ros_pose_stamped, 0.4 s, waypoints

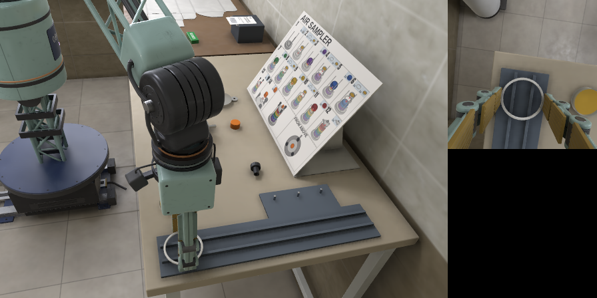R 481 -972 40, 0 0 -100, -1 100 0, 77. Base. Camera 430 -1360 632, 22 72 -66, 97 -23 7
pose: {position: {x: 0.4810, y: -0.9724, z: 0.0398}, orientation: {x: 0.003, y: -1.000, z: 0.000, w: 0.002}}
gripper: {position: 0.0769}
base: {forward: 0.0000, left: 0.0000, turn_left: 0.000}

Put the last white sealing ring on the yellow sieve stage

pose: {position: {x: 0.4848, y: -0.9513, z: 0.1190}, orientation: {x: 0.002, y: -1.000, z: -0.001, w: 0.001}}
gripper: {position: 0.0734}
base: {forward: -0.0001, left: -0.0001, turn_left: 0.000}
